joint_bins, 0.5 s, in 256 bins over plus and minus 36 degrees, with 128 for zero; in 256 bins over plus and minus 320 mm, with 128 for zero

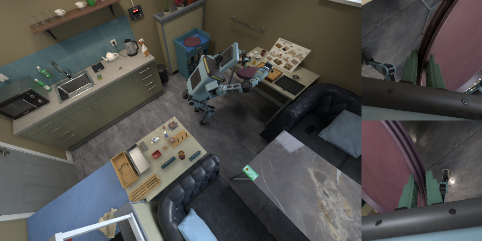R joints 147 27 -90 62 114 -101 40, 620 -175 1024, -1 22 -98, 0 -98 -22, 15. L joints 109 40 -57 78 116 -79 35, 615 149 910, -1 -79 -62, 0 -62 79, 15. Torso joints 276. Base. Camera -313 -1309 2222, -4 50 -86, 99 -10 -10

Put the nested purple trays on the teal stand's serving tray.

128 128 128 128 128 128 128 0 128 128 128 128 128 128 128 0 128 100 162 145
